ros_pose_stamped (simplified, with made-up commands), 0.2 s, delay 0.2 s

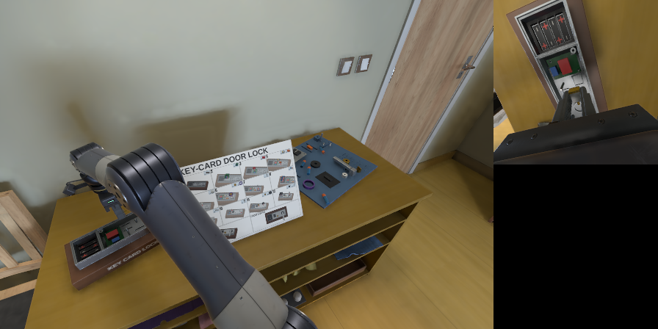R 643 183 131, -1 -1 -100, 100 5 -1, 19. Base. Camera 13 108 734, 64 -43 -64, -55 -83 0
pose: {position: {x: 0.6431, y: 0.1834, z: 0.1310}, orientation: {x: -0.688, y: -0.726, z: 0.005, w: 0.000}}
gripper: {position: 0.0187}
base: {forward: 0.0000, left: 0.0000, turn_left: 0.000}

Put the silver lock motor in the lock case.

pose: {position: {x: 0.6498, y: 0.1870, z: 0.0952}, orientation: {x: -0.678, y: -0.735, z: 0.002, w: 0.002}}
gripper: {position: 0.0000}
